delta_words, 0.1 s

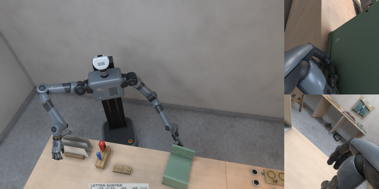R -676 1511 678, -1 99 -14, -6 -14 -99, 36, tips 17 20 124, 26 73 125, 6 73 124, -15 73 121. L 236 1744 793, -44 21 -88, -81 -51 29, 1, tips 17 -32 108, 25 -55 110, 6 -45 64, -14 -43 57. Base. Camera 1778, -3 77 64, 100 4 0

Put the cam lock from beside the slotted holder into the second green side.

R right 1 L up 1 ccw 2 close 1t502491496i499508495m500500500r500500500 B500500500
